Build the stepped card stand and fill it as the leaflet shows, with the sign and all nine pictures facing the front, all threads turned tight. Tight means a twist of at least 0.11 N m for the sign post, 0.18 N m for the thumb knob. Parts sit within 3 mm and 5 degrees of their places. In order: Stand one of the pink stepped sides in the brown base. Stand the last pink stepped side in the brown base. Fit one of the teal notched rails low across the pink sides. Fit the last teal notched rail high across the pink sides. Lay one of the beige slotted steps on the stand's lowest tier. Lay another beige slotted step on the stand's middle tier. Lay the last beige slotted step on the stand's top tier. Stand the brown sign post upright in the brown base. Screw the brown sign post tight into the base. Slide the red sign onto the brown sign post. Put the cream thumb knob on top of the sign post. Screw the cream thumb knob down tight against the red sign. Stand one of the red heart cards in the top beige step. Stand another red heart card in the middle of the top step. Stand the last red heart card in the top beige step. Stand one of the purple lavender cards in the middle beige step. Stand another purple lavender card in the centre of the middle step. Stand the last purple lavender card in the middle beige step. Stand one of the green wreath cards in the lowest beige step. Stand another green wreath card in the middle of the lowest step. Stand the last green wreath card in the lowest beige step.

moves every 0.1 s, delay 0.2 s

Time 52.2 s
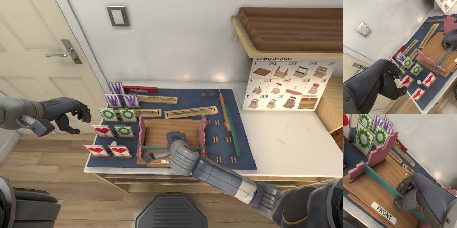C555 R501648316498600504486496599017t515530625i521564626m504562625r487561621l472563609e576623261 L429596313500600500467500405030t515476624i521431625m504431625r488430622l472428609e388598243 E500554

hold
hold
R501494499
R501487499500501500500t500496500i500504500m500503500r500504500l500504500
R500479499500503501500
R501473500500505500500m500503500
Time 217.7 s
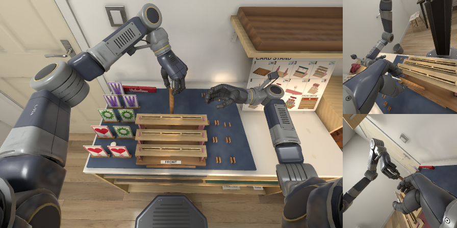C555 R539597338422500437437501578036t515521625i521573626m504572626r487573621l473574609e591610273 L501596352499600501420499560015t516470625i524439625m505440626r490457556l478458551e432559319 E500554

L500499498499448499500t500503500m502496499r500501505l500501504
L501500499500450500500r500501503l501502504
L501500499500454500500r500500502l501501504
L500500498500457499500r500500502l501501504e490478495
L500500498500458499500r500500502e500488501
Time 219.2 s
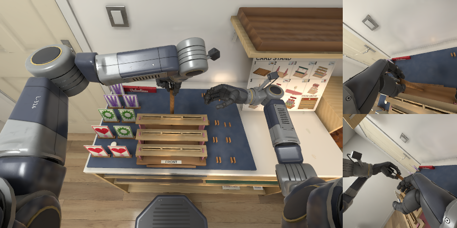C555 R539597339422500437437501578036t515521625i521573626m504572626r487573621l473574609e592610274 L502596352501600500558500418013t515469625i524442626m506440626r490460566l479461559e437549320 E500554

L497499498499553500500t503476491i498509496m499513493l501500497
L497499498499554500500i498509496r500500497l501500497
L498499499500553500500t500478492i498511496m500513494r500500497
L499499500500552499500t498479492r500500497l500500498
L499498500500548499500r500500497l500500498e466520485
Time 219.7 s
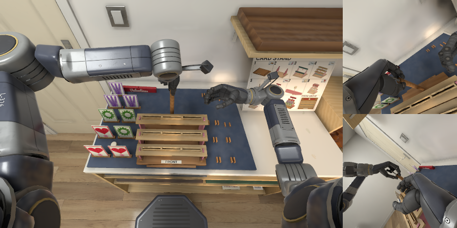C555 R539597339422500437437501578036t515521625i521573626m504572626r487573621l473574609e592610274 L502596352499600499489499401008t518464624i524442625m506440625r490460562l479461556e423541316 E500554

L499498500501544499500
L499499500501543499500t498479492i497510496r500499497l500499498
L499499500500542499500
L499498500500542499500e506524503
L500498500500544499500t497479492r499499499l500499499
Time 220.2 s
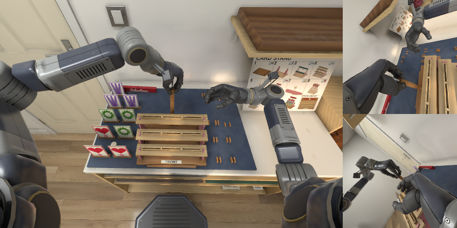C555 R539597339422500437437501578036t515521625i521573626m504572626r487573621l473574609e592610274 L502596352499600500417499445008t517465624i524443625m506440625r491459558l479460553e408551309 E500554

L500499500500547499500
L500499500499550499500
L500499500499553500500t497480492i498509496m499512494r500499499l500499499
L501499500500555500500t498490497i499504499m500506498
L501499499500555500500t500501500i500500501m501500500r500501500l500501500e560484517
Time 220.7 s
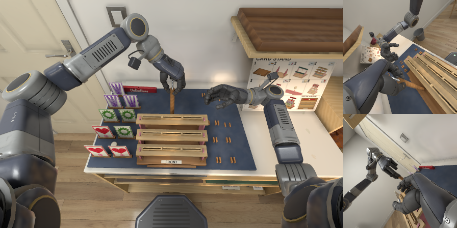C555 R539598339422500437437501578036t515521625i521573626m504572626r487573621l473574609e592610274 L501596352500600500404500529008t517465624i524443625m506440625r490458557l478459552e418562314 E500554

L501498498499541499500t500502500i500499500m500498500r500501501l500501501
L501498498499519500500t499503500i500498500m500497500
Lt499503500i500497499m500496500
Lt499506499i500493499m500494499r500500502l501500502
Lt498505499i500493499l501501504
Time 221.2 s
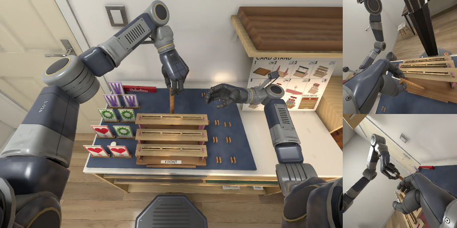C555 R539597339422500437437501578036t515521625i521573626m504572626r487573621l473574609e592610274 L501595352500600500444500583015t517469625i524440626m506437626r490459557l478459552e440556320 E500554

Lt498503500i500495500m500498500r500501506l500501503
Ll501502503
L499501499r500500504l501501503
L499502499r500500502
L499501498r500500502l500500502
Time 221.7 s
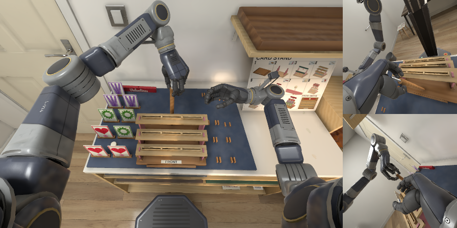C555 R539597339422500437437501578036t515521625i521573626m504572626r487573621l473574609e592610274 L502595352500600500444500583027t515474624i524432625m507433625r490460563l479461556e441556320 E500554

hold
Lr500500501l500500501
L499499499500495500500
L499499499500475500500
L499500499500455500500e450513488
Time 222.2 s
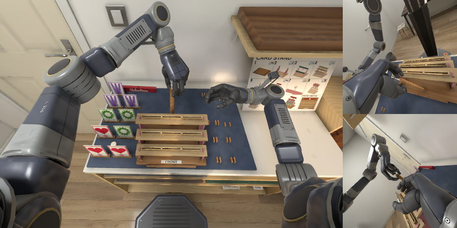C555 R539597339422500437437501578036t515521625i521573626m504572626r487573621l473574609e592610274 L502596352500600500443500582026t515474625i524432625m507433625r490460566l479461559e441556320 E500554

L497499499501446499500
L497499498501445499500e450507482
L499498498500447499500
L501498498500449499500e467491484
L501499499500453499500
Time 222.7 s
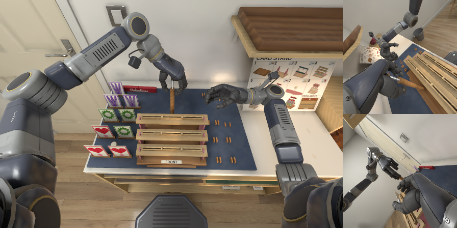C555 R539597338422500437437501578036t515521625i521573626m504572626r487573621l473574609e592610274 L502596352499600500401499510026t515474625i524432625m507433625r490460566l479461559e419561314 E500554

L500499499500457499500
L500500498500458500500e498492499
L500500498500456500500e511508506
L501499499500454500500t500496500i500502500m500504500e521522511
L500499499500450500500t500494500i500504500m500505500
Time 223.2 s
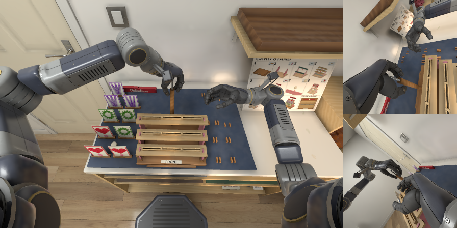C555 R539598339422500437437501578036t515521625i521573626m504572626r487573621l473574609e592610274 L502596352499600500428499431026t515474625i524432625m507433625r490460566l479461559e408556309 E500554

L500500499500447500500i500504500m500505500
L500499499500445501500t500495500i500504500m500505500
L500499499500445501500t500495500i500504500m500505500e554488517
Re503498501 L500500498499445501500t500500499i500504500m500506500e551472512
L499500498499450501500t500501499i500504500m500501499e545459506
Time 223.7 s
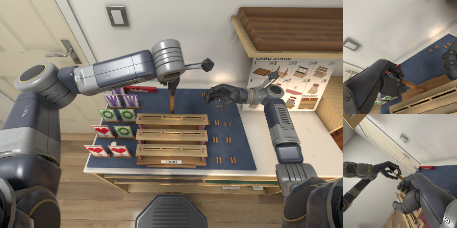C555 R539597339422500437437501578036t515521625i521573626m504572626r487573621l473574609e592610274 L502596352501600500517500401015t515468625i524437625m507439626r490460566l479461559e426558317 E500554

L500498499500486501500i500505500e513452498
L499498498500529501500i500505500e474466492
L497499497499550500500i500505500
L497500497499554500500
L499499498500554500500t501493498i498504498m499504498r500500499
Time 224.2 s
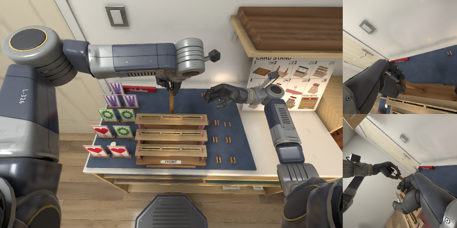C555 R539597339422500437437501578036t515521625i521573626m504572626r487573621l473574609e592610274 L501596352500600500535500406013t515469624i524444626m507439626r490460566l479461559e435539318 E500554

L500499498500553499500t502484495i497509496m499508497r500500497l501499498
L500499498500549499500t502478492i497512494m499510495e465519485
L499499499500545499500m500509496r500500497l501500497
L499498499500543499500t501480493i497512495m500509496r500500497l500500498
L499498499500542499500i497511496r500500497l500500498
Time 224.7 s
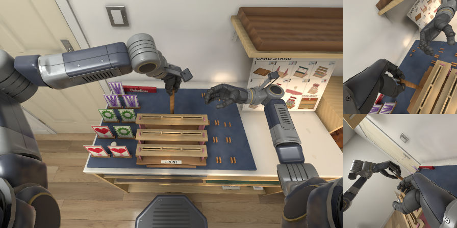C555 R539597339422500437437501578036t515521625i521573626m504572626r487573621l473574609e593610274 L502596352499600499443499418009t515467623i524444625m506442624r490460563l479461557e411546311 E500554

L499499499500542499500r500500497l500499498e504524502
L499498500500544499500
L500499499500546500500r500499497l500499498
L500499499500548500500
L500499499500552500500l500499498
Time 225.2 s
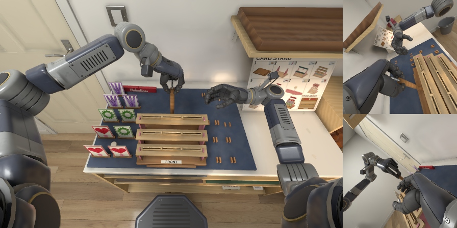C555 R539597339422500437437501578036t515521625i521573626m504572626r487573621l473574609e593610274 L502596352500600499401500486009t515466624i524443626m506441625r490460559l479460554e410558310 E500554

L500499499500554500500t500488496i498507497m500506497l500500499
L500499499500555500500t500498500i500501500m500501500r500500501l500500501e557486516
L500498499500538500500t500501500i500499500m500499500
L500499499500495501500t500502500i500498500m500497500
L499500498501460501500t499503500i500497500m500496500e459510490
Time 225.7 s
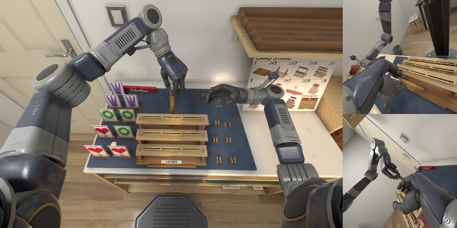C555 R539597339422500437437501578036t515521625i521573626m504572626r487573621l473574609e593610274 L502596352501600499432501573011t516468624i524442626m506441625r490459558l478459553e433559319 E500554

L497500498501447501500t499505499i500492499m500493500r500501501l500501501
L497499498500446500500t500505499i500491499r500502503l501502503e453503482
L499499498500448500500t500502500i499494500r500502503l501501504
L500499499500450500500r500499504l500500504
L501500499500454500500t500499501r500499504e480484490
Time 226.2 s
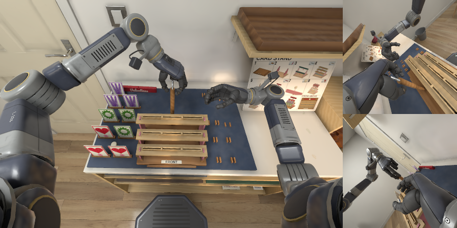C555 R539597338422500437437501578036t515521625i521573626m504572626r487573621l473574609e593610274 L502596352500600500400500506026t515474623i524433625m506434625r491461561l479461555e418561314 E500554

L500500499501457500500i500501500l500500502
Re501499502 L500500498501457500500e500493500
L500499498500456499500r500500501e511516506
L500499499500454499500t500495500i500505500m500504501e525525512
L500500499500449500500i500506500
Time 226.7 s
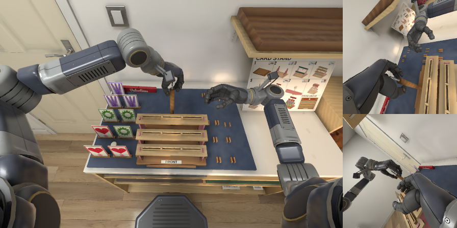C555 R539597339422500437437501578036t515521625i521573626m504572626r487573621l473574609e593610274 L502596352500600500430500429026t515474624i524433626m506433625r491460565l479461559e408555309 E500554

L500500499500446501500t500495500i500506500m500505500
L500499499500445501500t500495500i500506500m500506500
L500499499499445501500i500506500m500506500e553483516
Re501501502 L500500498499445501500t500501500i500506500m500505500e551466511
L499499498500450501500t501493498i499503499m500503498e546464506
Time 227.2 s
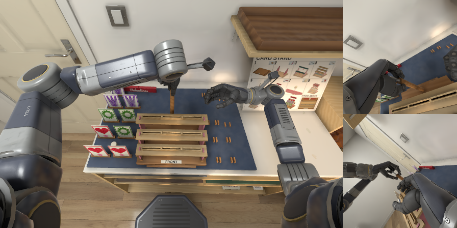C555 R539597339422500437437501578036t515521625i521573626m504572626r487573621l473574609e593610274 L502596352501600500520500402013t515468625i524441626m506440626r491460566l479461559e427559318 E500554

L499498498500470501500t502484495i499505497m500507496r499499498l500500498e528478502
Lt503476492i498508496m499511494r500500497
Lt503478491i498509496m499513493r500500497l501499497
L498499498t502478491i498510496m499514493r500500497
L498499498500505500500t501479492r500500497l501499498e496494499
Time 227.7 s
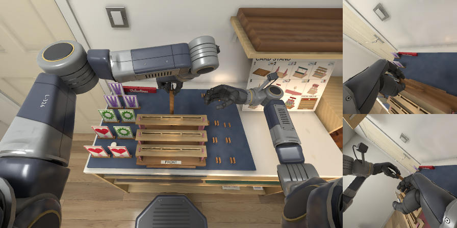C555 R539598338422500437437501578036t515521625i521573626m504572626r487573621l473574609e593610273 L502597352500600500571500429009t516465624i524443625m506440626r490460563l478461557e444547320 E500554

L498498498500525500500m500513494r500500497l500500498e479483496
L498499499499545500500r500500497l500500498e458483492
L497499498499553500500
L498499498500555500500r500499498l500499498
L498499499500554499500
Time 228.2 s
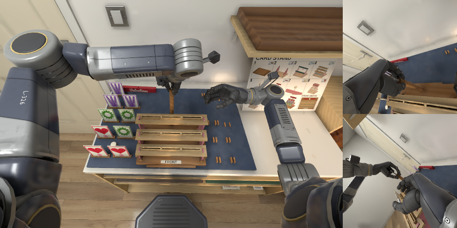C555 R539597339422500437437501578036t515521625i521573626m504572626r487573621l473574609e593610274 L502596352500600499532499405008t517465624i524444625m506440626r490460559l479460554e434541319 E500554

L498499499500552499500
L499499499501548499500t499479492r499499499l500499499e467520485
L499499500501545499500
L499499500500543499500
L499499500500542499500r500499499l500500499
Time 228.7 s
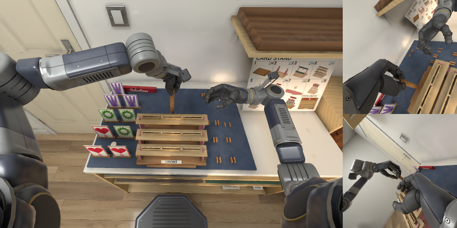C555 R539597339422500437437501578036t515521625i521573626m504572626r487573621l473574609e593610274 L502596351499600499440499420008t517465624i524444625m506440626r490459557l478458552e411548311 E500554

L499499500500543499500e505522502
L500499500500544499500
L500499500500546499500
L500499500500549499500e533506516
L500499500500553499500t498479492r500499500
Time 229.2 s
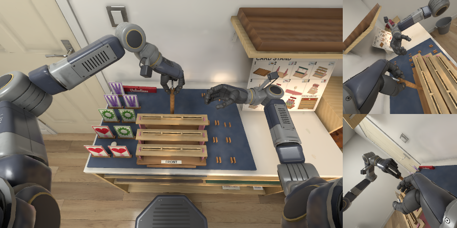C555 R539597339422500437437501578036t515521625i521573626m504572626r487573621l473574609e593610274 L502596352499600500401499489008t517465624i524444625m506440625r490458556l478458551e411560311 E500554

L501499500500555500500t499489497i499505499m500507497
L501499500500555500500t500501500i500501500m500501500r500501500e561486517
L501498499499543500500t500501500i500499500m500499500r500501500
L501499498499521500500t499502500i500497500m500497500
Lt499503499i500496499m500496499
